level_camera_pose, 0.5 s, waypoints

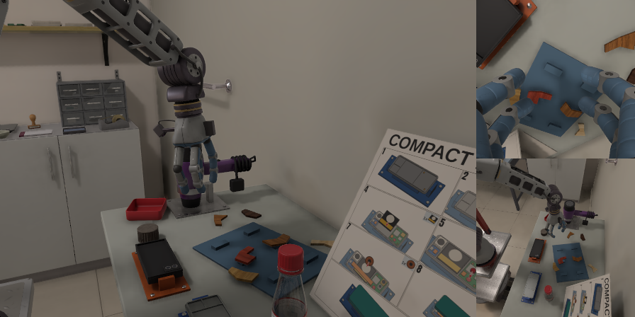R -91 280 813, 11 99 -4, 29 1 96, 56, tips 18 -39 147, 18 34 147, -18 34 147, -18 -34 147. Base. Camera 436, 0 27 96, 100 1 0
R477570453511599496529501596056t500500500i500500500m500500500r500500500 B500500500

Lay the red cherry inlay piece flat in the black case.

R502586434514598489556501583046t500506500i500498499m500498499r500502499
